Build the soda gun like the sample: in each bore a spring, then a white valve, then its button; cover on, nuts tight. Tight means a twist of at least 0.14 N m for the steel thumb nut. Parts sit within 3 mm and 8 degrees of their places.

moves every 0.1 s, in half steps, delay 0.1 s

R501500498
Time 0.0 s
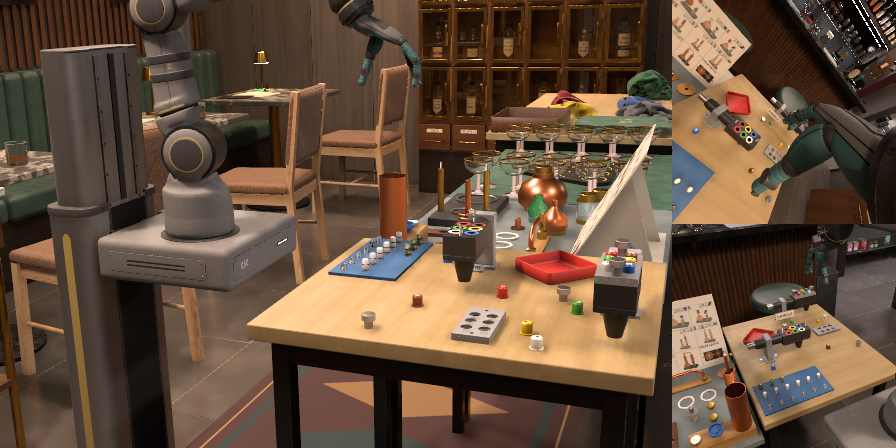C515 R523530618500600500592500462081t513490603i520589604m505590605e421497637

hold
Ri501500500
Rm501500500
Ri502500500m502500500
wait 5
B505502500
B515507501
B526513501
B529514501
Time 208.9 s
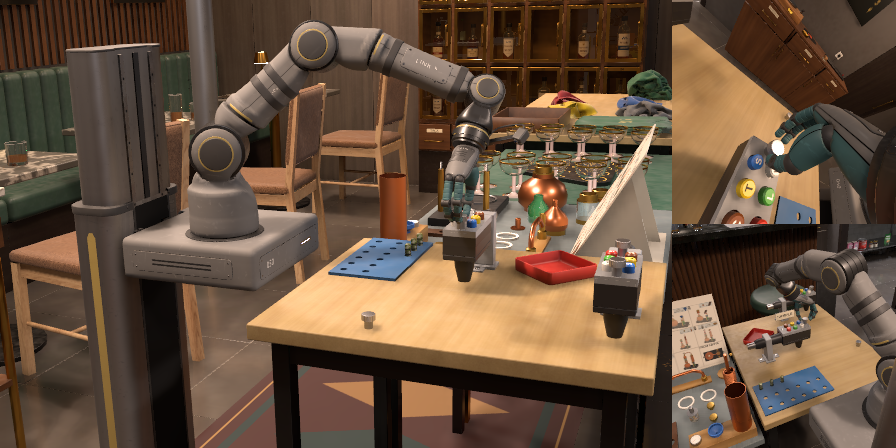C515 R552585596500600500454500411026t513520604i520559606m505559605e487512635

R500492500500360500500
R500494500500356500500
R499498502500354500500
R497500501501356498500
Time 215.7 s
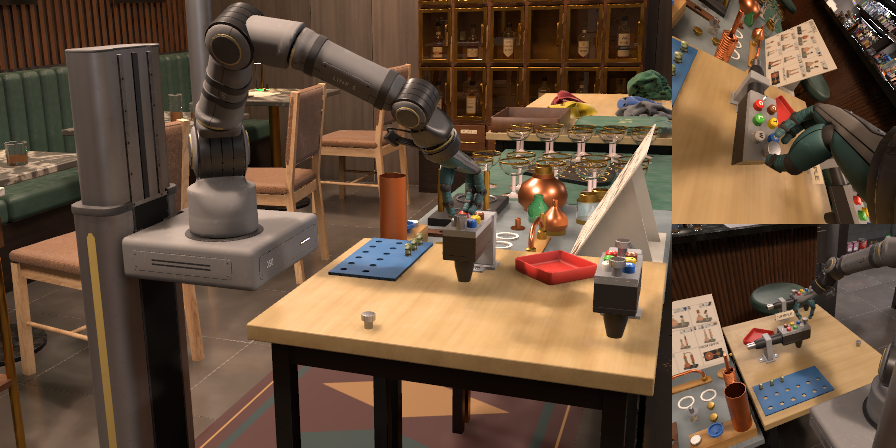C515 R552584597500600500572500569025t513521604i521558605m506558605e464516594

R498508499502378501500t500505500i500496500m500495500
R498508499502410501500t500504500i500496500m500494500
R498506499500472500500t500499500i500496500m500497500
R500508500499534502500t500500499i500499500m500499499
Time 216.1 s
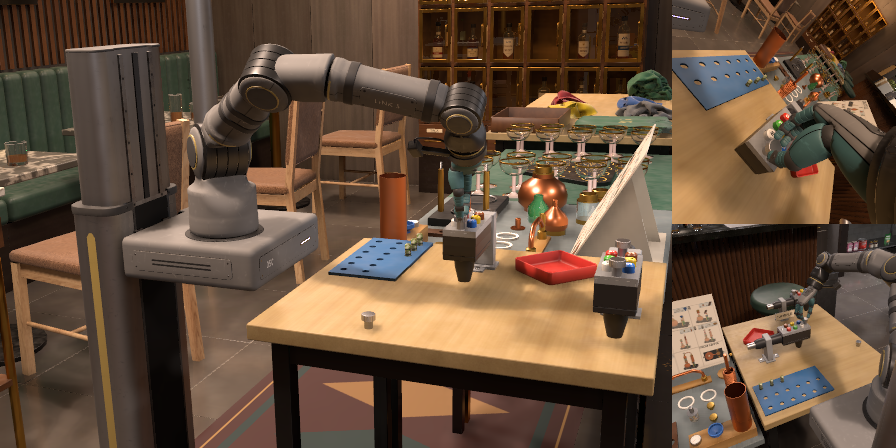C515 R552585596500600501515499599015t513525605i520554605m506553606e476528590

R498506499499590502500t500505499m499498499
R498504499499624502500t500511497i499498499m499496498
R497502501500640500500t501513497i499496499m499494498
R499502502500646500500t502511497m500495498
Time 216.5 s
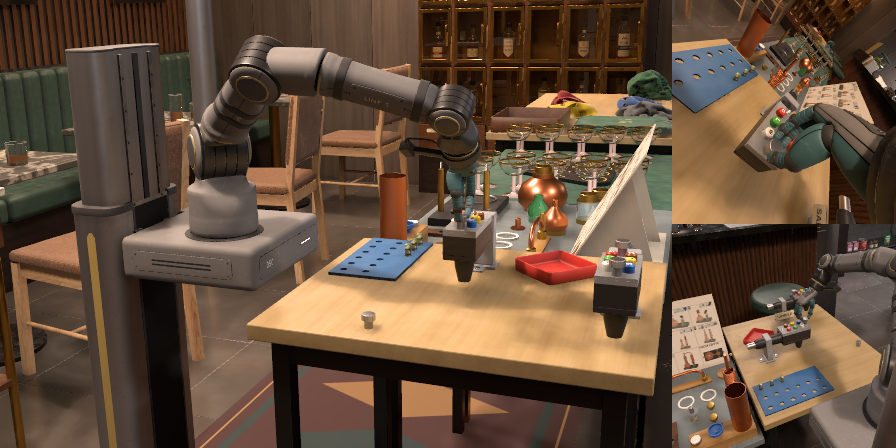C515 R552585596500600500557500582015t512525604i520553605m505553605e464516594

R500502500500646500500t502512497m500495498
R498504499499646502500
R498504499500632500500
R498502499498614499500t503511497
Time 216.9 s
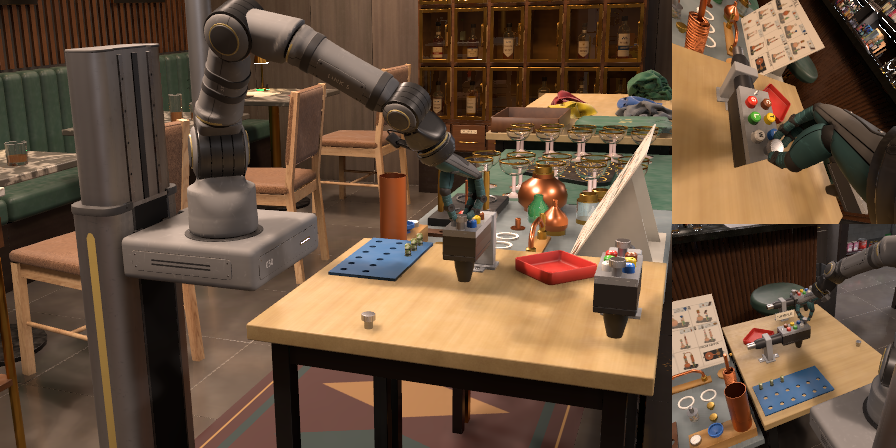C515 R551586596499600500599501513015t512526604i520553605m505552605e460502613

R500502500499596497500
R500502500500588500500
R502502501500586500500
R502502501500588500500
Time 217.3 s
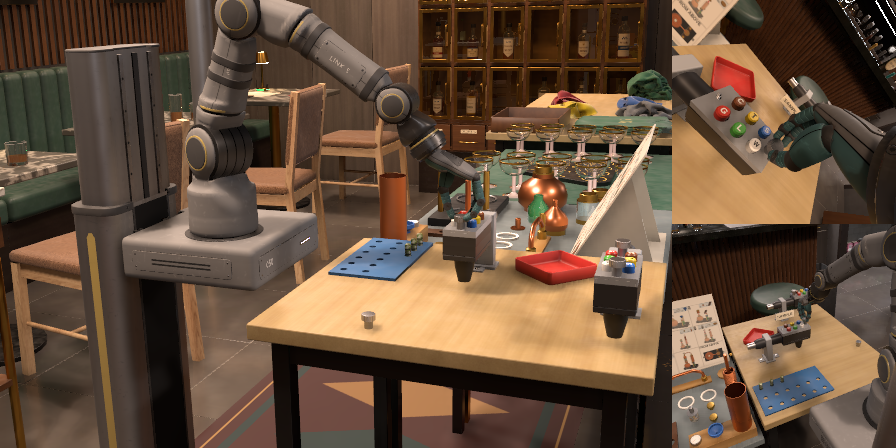C515 R551585597500600501591501458015t513526604i520554605m505553605e463499627

R501500498497594501500i499495498m500494498
R501500498497610501500
R502500497496628502500
R502500497497640501500
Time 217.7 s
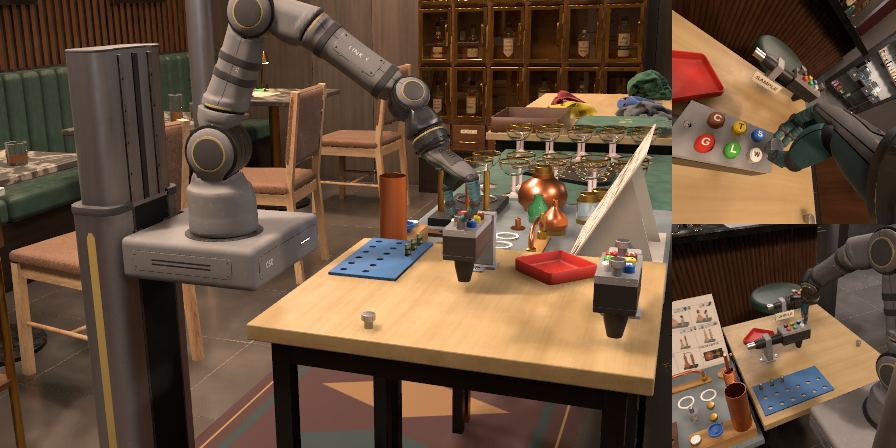C515 R551585597500600502555502416015t513526604i520554605m505553605e469501632

R501500498497646501500
R501500498497648501500
R501500498496642502500t501509498i499497499m500496499
R500500500498614503500t500503500i500499500m500499500
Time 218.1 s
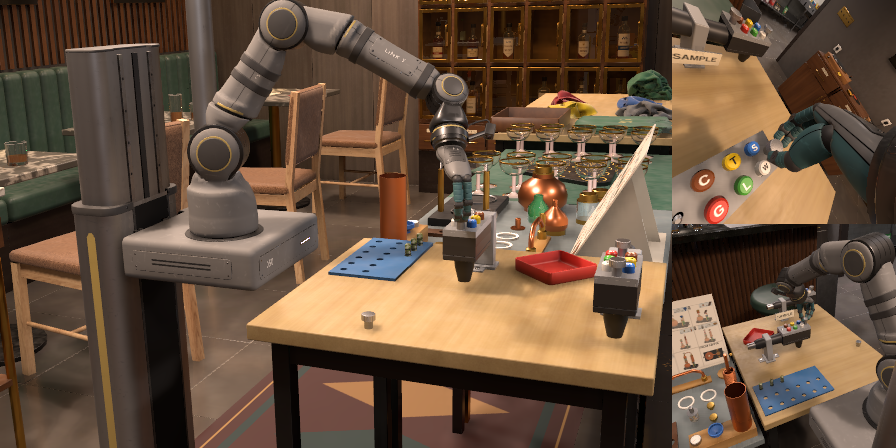C515 R551585597501600501476501403015t513525604i520553605m505552605e485510634

R500500500498580503500t501500500i500501500m500501500
R500500500499544502500t501499500i500502500m500501500
Rt501498500i500502500m500502500
Rt501498500i500503500m500502500
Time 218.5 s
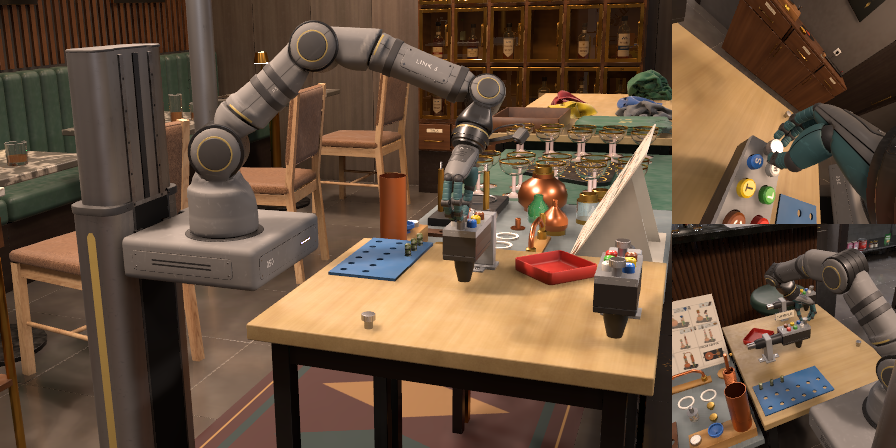C515 R552586597500600500436500423018t512523605i520555605m505554606e492517633

Rt501497499i500503500m500503499
Rt501498500i500501500
Rt500498500i500501500m500503500
R498498499500482500500
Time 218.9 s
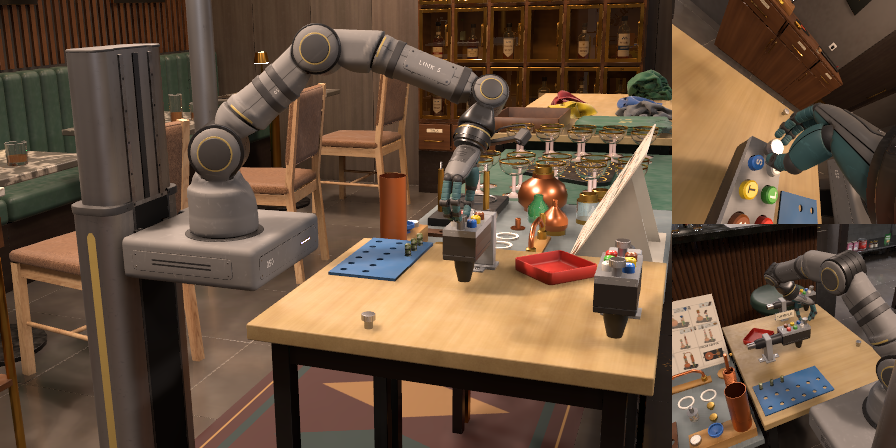C515 R552585597500600500435500424024t513521604i520557605m505557605e493517633

R499494497500448500500i500501500
R499490497500410500500
R498488499502380501500
R498490499502364501500
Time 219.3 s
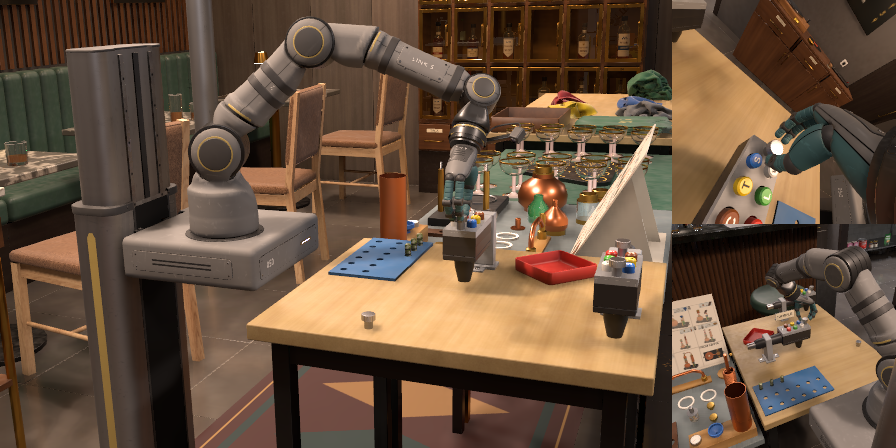C515 R552585596500600500461500408026t513520605i520558605m505558605e485510635

R500494500500358500500
R500496500501356498500
R499500502503354499500
R499500502503364499500e429474467
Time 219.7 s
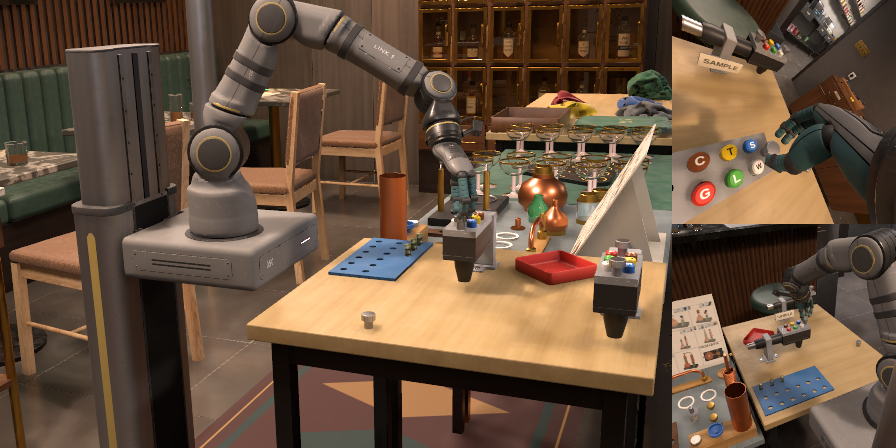C515 R552584597499600500540501408026t513520605i520558605m505558605e468501633

R498498499501382498500
R500496496499400497500e465494454
R502498497501410498500
R503500495501412498500
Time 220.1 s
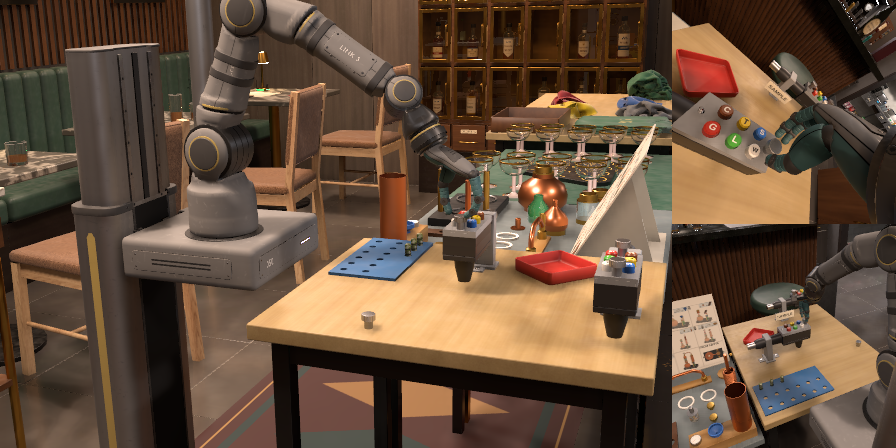C515 R551584597499600500589501454026t513520605i520558605m505558605e461499626

R504498498504410498500
R504496498504404498500
R504494500504390498500
R504496498504372498500
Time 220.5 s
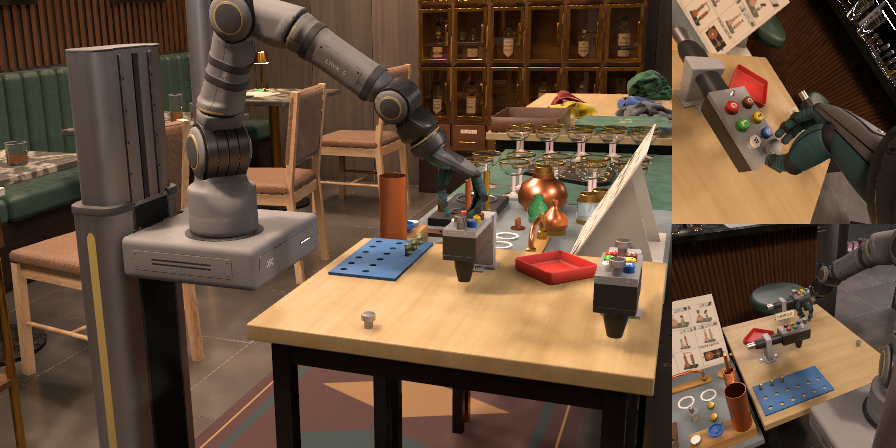C515 R551584597498600499600502504026t513520605i520558605m505558605e459502612

R504498498504360498500e521588366
R500502496504354498500t500504500i500499501m500497500
R500506496501354498500t500506500i500497501m500495500
R499508497501360498500t500506500i500496500m500495500
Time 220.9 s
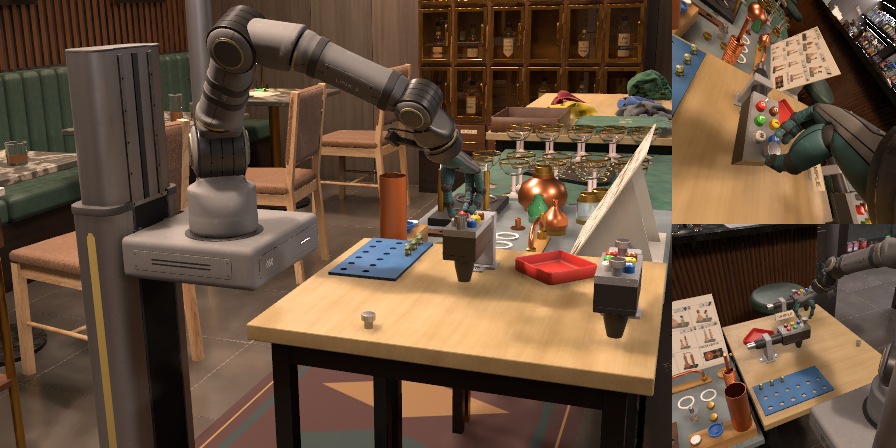C515 R552584597500600500568500573024t513521605i520558605m505557605e465517592

R498510499500388500500t500505500i500494500m500495500
R498508499502426501500t500505500i500494500m500495500
R498506499501488503500t499500500i500494500m500499500
R500508500499544502500t500504499i500498499m500498499
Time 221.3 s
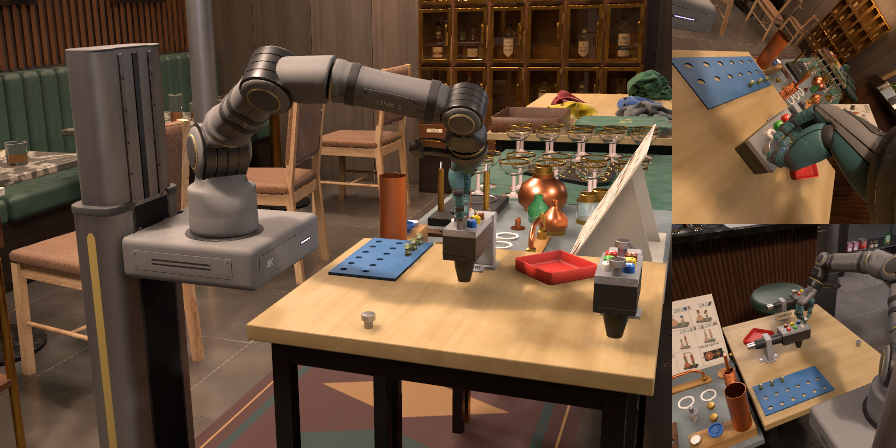C515 R552584597501600500514499599015t513525605i520553606m505552606e476528589

R498506499499592502500t500509497i499497498m500497498
R498506499499618502500
R498504499502632501500t502511497m500496499
R500504500502636501500i499496499m500495498
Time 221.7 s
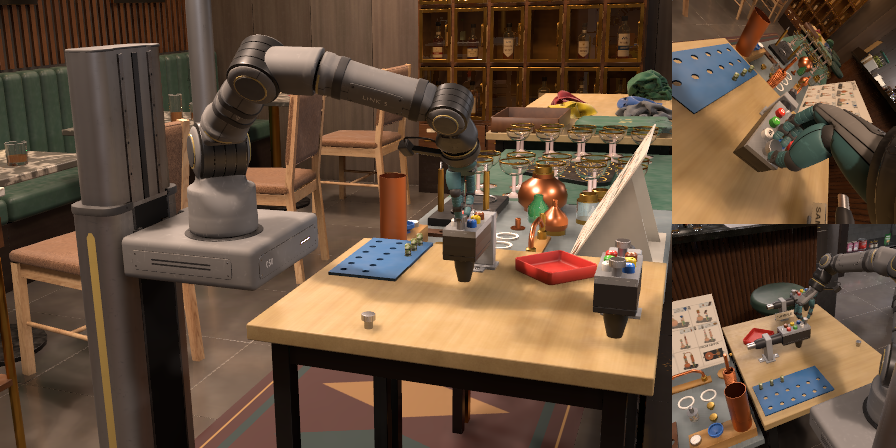C515 R552585597500600500557500582015t512525604i520553605m506553605e464517593

R500506500500636500500t503512497
R500506500499634502500
R498508499499626502500
R498506499500614500500
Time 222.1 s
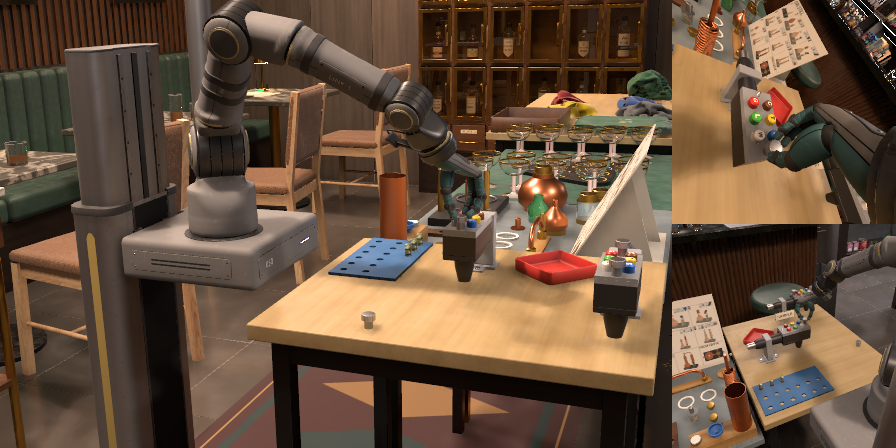C515 R552585597499600500598501521015t512525605i520552605m506552605e460503610

R498506499501604498500
R498504499501596498500
R498504499501592498500
R498504499501592498500
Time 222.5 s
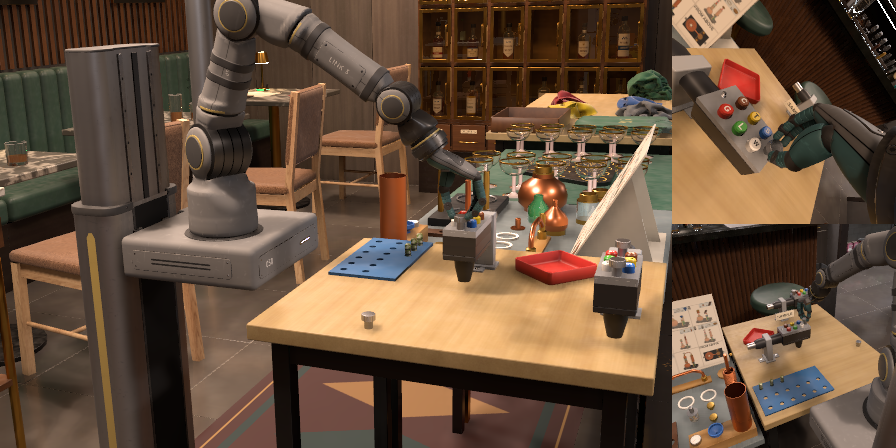C515 R551585597499600500593501464015t512525605i520553605m506553605e463499626

R498504499498606499500
R501502498498620499500
R501502498497632498500
R501502498497636498500
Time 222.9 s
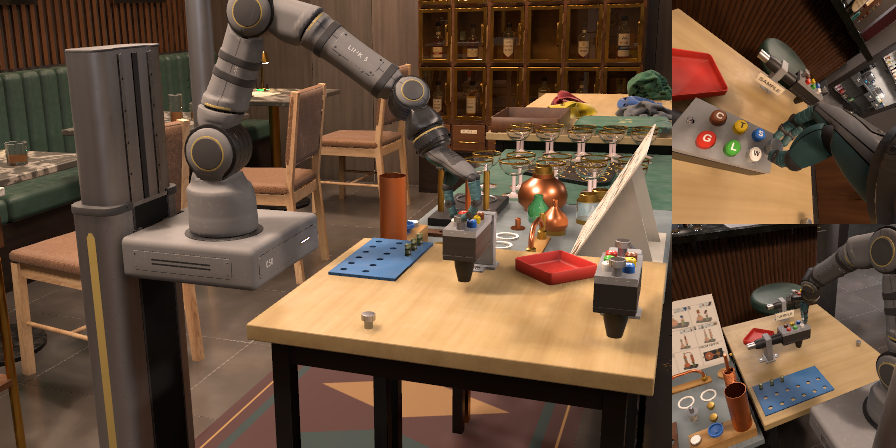C515 R551585597498600501558502418015t512526604i520553605m506553605e469501632

R499504497497636498500t504511497i499495498m499494498
R499504497498628499500t503508498i499496499m499495499
R499504497498604499500t501502500i500499500m500499500
R498504499498572499500t500499500i500501500m501501500
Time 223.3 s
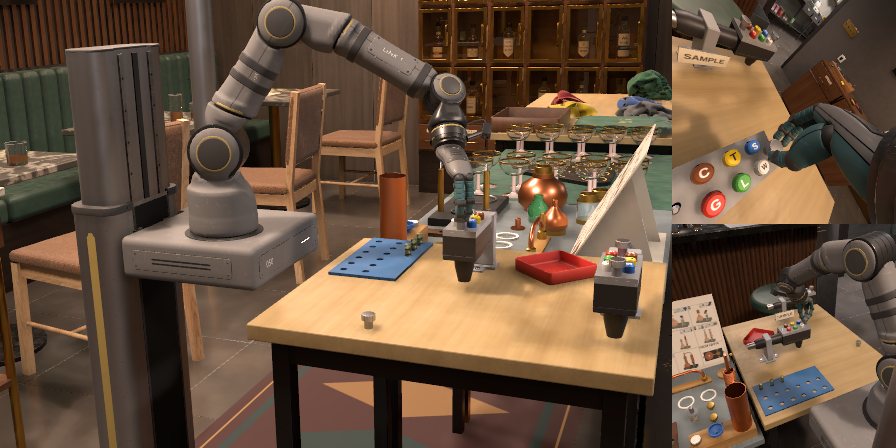C515 R552585597499600500488500401015t511526604i520553605m505553605e483508634

R498504499500540500500t501499500i500502500m501502500
Rt502499500i500503500
Rt501498500i500503500m500502500
Rt501496500i500504500m500504500
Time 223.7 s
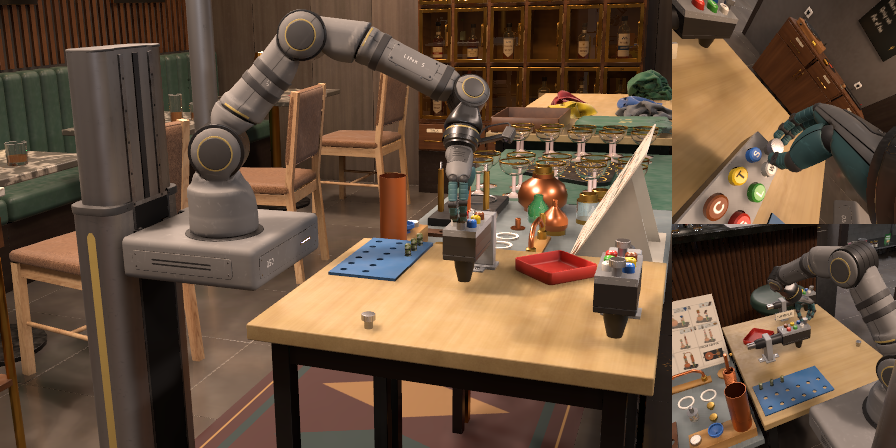C515 R552586597499600500465500406019t512524605i521556605m506556606e486511634

hold
R499498497m499502500
hold
R499496497499482497500
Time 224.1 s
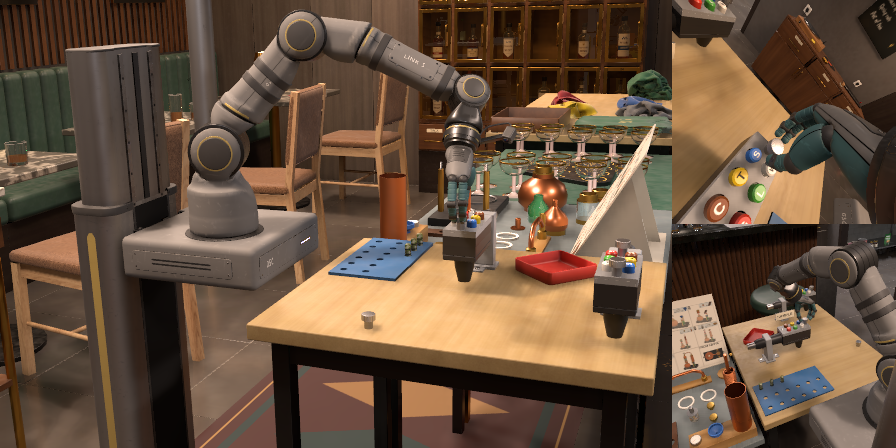C515 R552586597499600500464500407026t512520605i521559605m506559606e486511634

R499492497499452497500
R499490497499416497500
R498488499500390500500
R498490499500378500500
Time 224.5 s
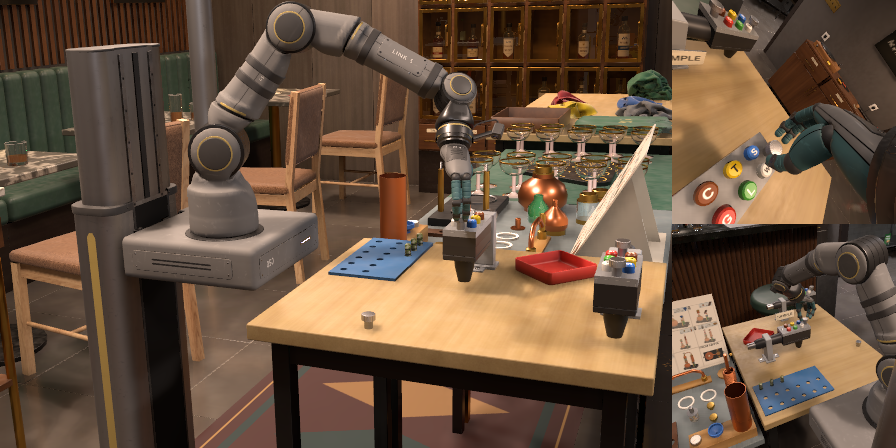C515 R552584596500600500501500400026t512520605i521559605m505559606e478505634

R498494499500372500500
R498498499500376500500
R500500500500382500500
R500500500501392498500e454490464
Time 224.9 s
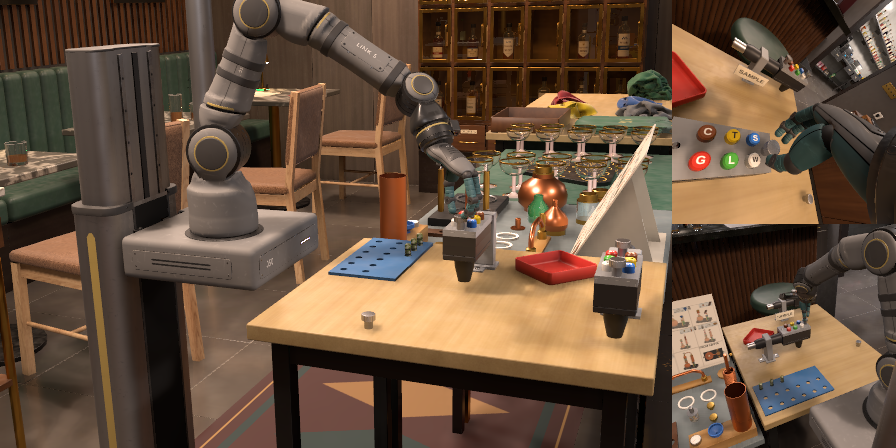C515 R551584597499600500566501425026t512520605i521559605m505559606e465499632

R501498498501402498500
R500496496501410498500
R502498497500412500500
R504498498501404498500e483516414
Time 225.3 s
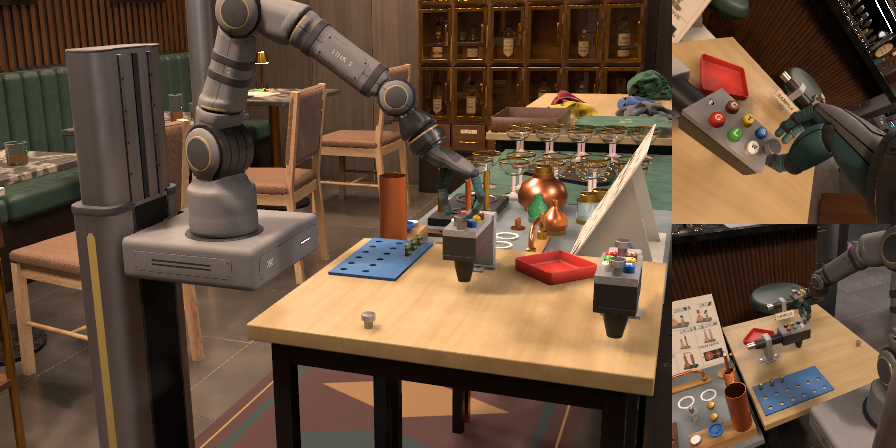C515 R551584597499600500595501469026t512520605i521559605m505559606e461499624

R504498498501396498500
R504496498502406497500
R503496499502426497500
R502502501502456497500
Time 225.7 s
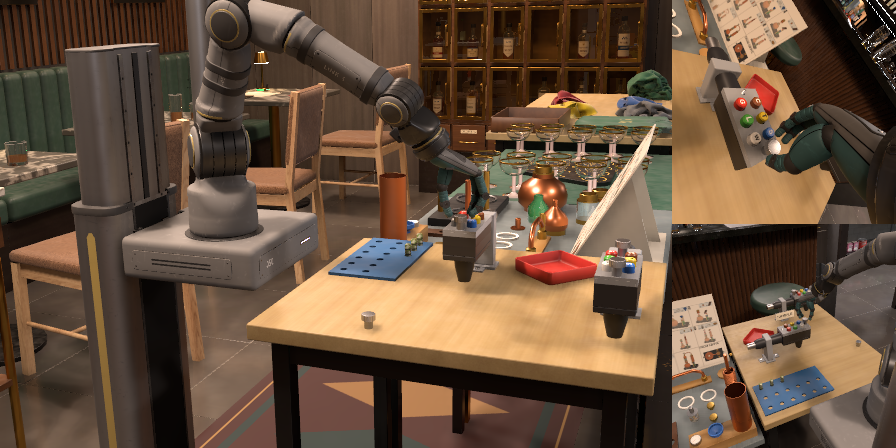C515 R551584596500600499598500521026t512520605i521559605m505559606e459504609

R500510500t501503500i499498500m500498500
Rt501506500i499495500m500494500
R500508500502498501500i500495500
R500504500t500505500i500495500m500494500
